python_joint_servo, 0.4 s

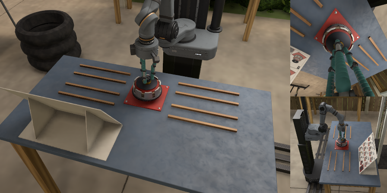R joints 25 -16 -2 129 -16 60 71, 438 -104 120, 2 0 -100, -99 10 -2, 36. Torso joints 725. Base. Camera 1309 147 893, -68 -21 -70, -27 96 -2
arm.servo_j([0.441, -0.287, -0.026, 2.256, -0.283, 1.047, 1.238])
arm.gripper.move(0.036)
torso.move(0.725)
base.move(0.000, 0.000, 0.000)

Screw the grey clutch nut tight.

arm.servo_j([0.611, -0.539, 0.015, 2.206, -0.270, 1.065, 0.411])
